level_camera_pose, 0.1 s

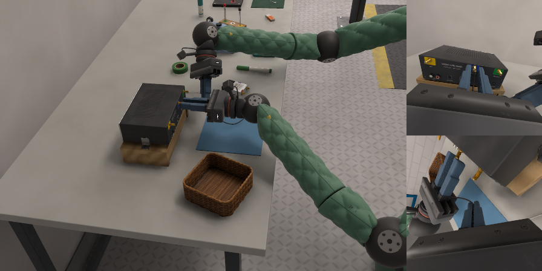R -44 768 1097, -5 70 -71, -65 52 56, 2. L -101 734 1030, -98 0 20, 20 5 98, 16. Camera 1710, -4 64 77, 100 7 0
R489692524495570429435552556002 L475683507402500520520505598016

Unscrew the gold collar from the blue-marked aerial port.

R489692524495570429435552556000 L475683507402499521519543589016
